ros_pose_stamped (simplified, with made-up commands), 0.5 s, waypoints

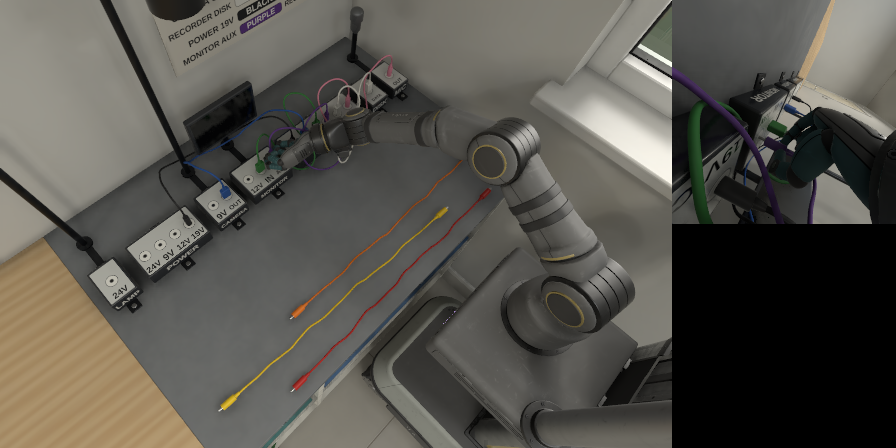R 698 143 867, 87 23 -43, -25 97 2, 1, tips 14 29 90, 15 47 92, 5 38 52. Base. Camera 213 452 1655, 29 -34 -90, -69 -72 5
pose: {position: {x: 0.6979, y: 0.1428, z: 0.8669}, orientation: {x: -0.100, y: 0.840, z: 0.075, w: 0.528}}
gripper: {position: 0.0010}
thumb: {thumb_x: 0.0140, thumb_y: 0.0289, thumb_z: 0.0904}
index: {index_x: 0.0154, index_y: 0.0470, index_z: 0.0922}
middle: {middle_x: 0.0053, middle_y: 0.0380, middle_z: 0.0521}
base: {forward: 0.0000, left: 0.0000, turn_left: 0.000}

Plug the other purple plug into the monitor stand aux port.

pose: {position: {x: 0.6984, y: 0.1408, z: 0.8499}, orientation: {x: -0.098, y: 0.842, z: 0.070, w: 0.526}}
gripper: {position: 0.0004}
thumb: {thumb_x: 0.0177, thumb_y: 0.0514, thumb_z: 0.0752}
index: {index_x: 0.0204, index_y: 0.0257, index_z: 0.0749}
middle: {middle_x: 0.0053, middle_y: 0.0380, middle_z: 0.0520}
